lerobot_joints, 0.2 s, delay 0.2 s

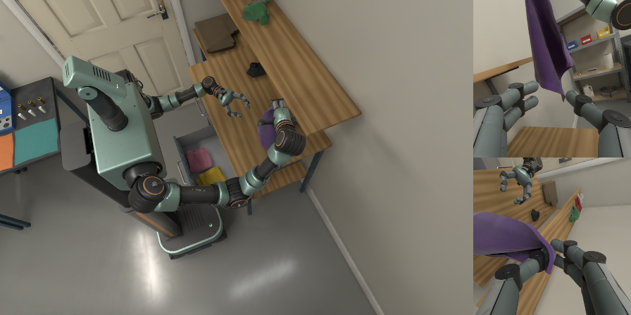R joints 52 8 98 72 -104 -29, 582 -75 1335, 23 87 -43, 14 41 90, 0, tips 0 -7 146, 12 6 148, -12 5 147. L joints 1 19 100 108 -63 -14, 518 121 1098, 40 -91 6, -83 -39 -40, 36, tips 0 27 146, 12 -26 147, -12 -26 147. Torso joints 808. Base. Camera 282 -607 2148, 10 43 -90, 93 -35 -6
{"right_j1.pos": 51.6, "right_j2.pos": 7.7, "right_j3.pos": 97.6, "right_j4.pos": 72.0, "right_j5.pos": -103.8, "right_j6.pos": -28.9, "right_grip.pos": 0, "right_thumb_x.pos": 0.0, "right_thumb_y.pos": -6.9, "right_thumb_z.pos": 146.4, "right_index_x.pos": 11.5, "right_index_y.pos": 5.8, "right_index_z.pos": 147.9, "right_middle_x.pos": -11.5, "right_middle_y.pos": 5.2, "right_middle_z.pos": 147.1, "left_j1.pos": 1.3, "left_j2.pos": 19.2, "left_j3.pos": 99.8, "left_j4.pos": 108.1, "left_j5.pos": -63.0, "left_j6.pos": -13.8, "left_grip.pos": 29, "left_thumb_x.pos": 0.0, "left_thumb_y.pos": 27.2, "left_thumb_z.pos": 145.5, "left_index_x.pos": 11.5, "left_index_y.pos": -26.3, "left_index_z.pos": 146.7, "left_middle_x.pos": -11.5, "left_middle_y.pos": -26.4, "left_middle_z.pos": 146.8, "t1.pos": 807.9, "forward.pos": 0.0, "left.pos": 0.0, "turn_left.pos": 0.0}

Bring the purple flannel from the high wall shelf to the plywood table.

{"right_j1.pos": 52.0, "right_j2.pos": 7.5, "right_j3.pos": 96.8, "right_j4.pos": 72.1, "right_j5.pos": -104.2, "right_j6.pos": -32.8, "right_grip.pos": 0, "right_thumb_x.pos": 0.0, "right_thumb_y.pos": 18.0, "right_thumb_z.pos": 131.2, "right_index_x.pos": 11.5, "right_index_y.pos": -15.3, "right_index_z.pos": 136.6, "right_middle_x.pos": -11.5, "right_middle_y.pos": -13.9, "right_middle_z.pos": 136.9, "left_j1.pos": 1.3, "left_j2.pos": 18.9, "left_j3.pos": 99.6, "left_j4.pos": 108.6, "left_j5.pos": -63.0, "left_j6.pos": -14.5, "left_grip.pos": 29, "left_thumb_x.pos": 0.0, "left_thumb_y.pos": 27.8, "left_thumb_z.pos": 145.3, "left_index_x.pos": 11.5, "left_index_y.pos": -26.5, "left_index_z.pos": 146.7, "left_middle_x.pos": -11.5, "left_middle_y.pos": -26.6, "left_middle_z.pos": 146.9, "t1.pos": 807.9, "forward.pos": -0.2, "left.pos": 0.1, "turn_left.pos": 0.0}
